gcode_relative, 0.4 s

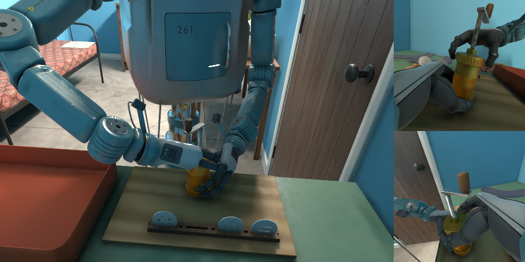R 402 -97 115, -53 58 -62, 73 69 3, 67, tips 15 5 124, 21 88 125, 4 88 126. L 395 -90 28, 3 -85 -53, -98 9 -20, 54, tips 17 -14 124, 21 -82 125, 4 -85 126. Base. Camera 881 -296 490, -80 32 -51, 35 93 3

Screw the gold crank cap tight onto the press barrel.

T1 G91 G1 X0.9 Y1.7 Z-0.6 A0.2 B0.0 C32.1 S67.6
T2 G91 G1 X0.0 Y0.0 Z0.0 A0.0 B0.0 C0.0 S39.3
